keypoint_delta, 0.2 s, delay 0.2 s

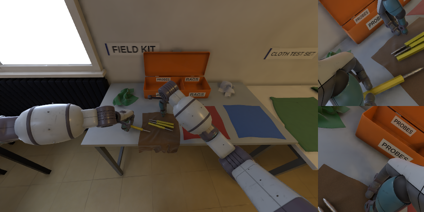R 28 604 531, 0 97 -24, 1 24 97, 6, tips 21 45 153, 30 71 154, 6 71 155. L -185 608 427, 0 100 -1, -22 -1 -98, 1, tips 25 -42 133, 27 -70 136, 8 -55 79. Base. Head 0 45. Camera 1447, 0 71 71, 100 0 0

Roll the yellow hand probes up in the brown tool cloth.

R499502508501499495500501504t500501500i501506501m499500500 L500500500501501505499501496t501495498i501505498m500500500 B500500500
